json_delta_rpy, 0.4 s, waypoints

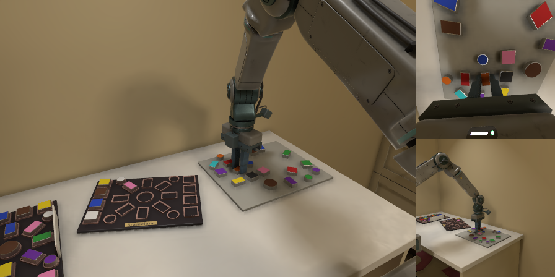R 625 -78 25, 0 1 -100, -98 -21 0, 19. Base. Camera 31 319 469, 80 -40 -45, -45 -89 -1

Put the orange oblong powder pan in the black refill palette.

{"arm": {"position": {"x": -0.2, "y": 1.0, "z": 11.8}, "rotation": {"roll": -0.1, "pitch": -0.1, "yaw": 0.4}, "grip": 0.13}, "base": {"forward": 0.1, "left": 0.0, "turn_left": 0.0}}
